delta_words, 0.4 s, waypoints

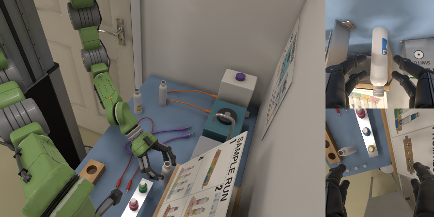R -116 591 157, 6 100 1, 80 -4 -60, 126, tips 18 -74 147, 18 74 147, -18 74 147, -18 -74 147. L 32 776 463, 64 56 -52, 63 0 78, 51, tips 19 33 146, 18 -34 147, -18 -34 147, -18 34 147. Base. Camera 867, 2 71 70, 100 -3 0

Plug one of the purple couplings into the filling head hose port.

R right 0 tipaway 0i500500500m500500500r500500500 L left 27 up 24 away 23 tipaway 0 close 1t500500500i500501500m500501500r500499500 B500500500
